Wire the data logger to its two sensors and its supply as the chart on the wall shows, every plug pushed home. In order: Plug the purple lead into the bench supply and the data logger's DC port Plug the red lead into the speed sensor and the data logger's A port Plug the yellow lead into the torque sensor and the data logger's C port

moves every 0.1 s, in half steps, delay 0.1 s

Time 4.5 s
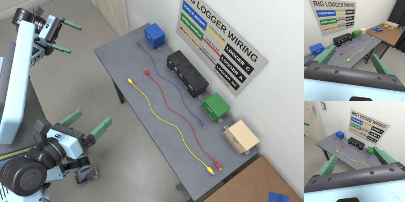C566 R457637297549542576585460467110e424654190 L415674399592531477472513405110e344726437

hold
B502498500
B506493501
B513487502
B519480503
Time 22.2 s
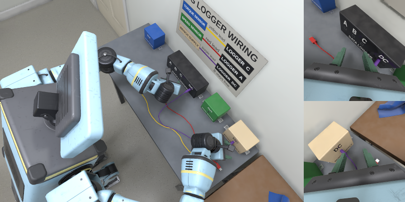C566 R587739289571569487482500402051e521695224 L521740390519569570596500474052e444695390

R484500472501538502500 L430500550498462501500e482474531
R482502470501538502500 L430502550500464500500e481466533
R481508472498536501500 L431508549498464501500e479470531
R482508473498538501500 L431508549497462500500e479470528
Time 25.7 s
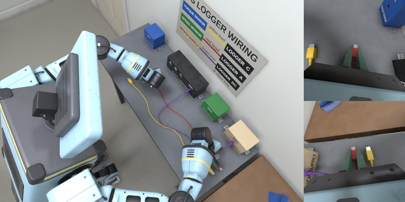C566 R578756276548570447426500433015e523703235 L488758411474571565593500537015e436689402

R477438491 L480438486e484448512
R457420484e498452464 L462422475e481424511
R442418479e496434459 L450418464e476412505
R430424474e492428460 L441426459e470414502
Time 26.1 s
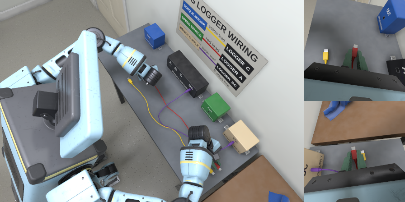C566 R568739273549570447426501433016e522694228 L480741405475571565593499536016e431675404

R425426472e487426461 L437428457e469408492
R425430472500502503500e483428462 L435430456e467418492
R427430473e480426467 L440428454e465434496
R432428477e476424476 L445428460
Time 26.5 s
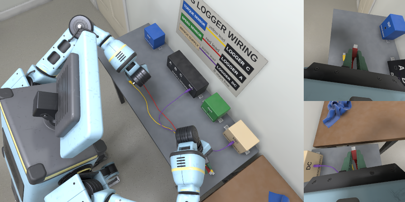C566 R552724267548570447426501433015e519678220 L467725396475571565593499536015e424658403

R449428486498496501500e475426480 L460428472498504501500
R466432495498490501500e476440484 L476434481498510501500
R482442510500480500500e481458487 L495442491501520502500
R497452524500470500500 L511452501501530502500
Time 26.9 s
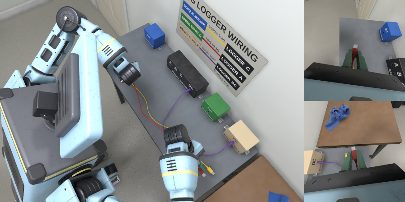C566 R546710267554570453434500425015e514666216 L463711392482571568597500526015e417649402

R508460540500464500500 L526462509500534500500
R514468556500462500500 L539468514500534500500
R519476574500462500500 L551476519500534500500
R522484587500462500500 L562484523500536500500e496512511
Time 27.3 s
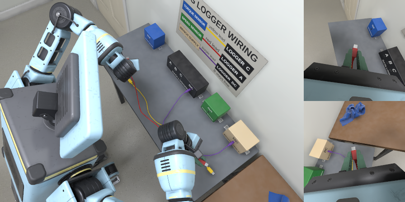C566 R549704278563570467454500411015e514662219 L471706395497572570600500504015e414647404

R524494598502464499500e509484550 L569494528500536500500e502520514
R525502605500464497500e510488557 L573504529502534499500
R525512608500464497500e511494559 L576512530502534499500
R525522605500464500500 L575522528500534500500
